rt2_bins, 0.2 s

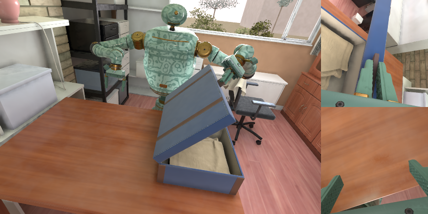R 398 -268 213, 26 0 -97, 1 -100 0, 108. L 501 364 427, 78 -35 -51, 11 -73 68, 8. Base. Camera 1293 259 709, -83 -19 -52, -28 96 9

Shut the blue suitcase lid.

0 128 128 128 128 128 128 5 127 140 118 119 126 128 243 128 128 128
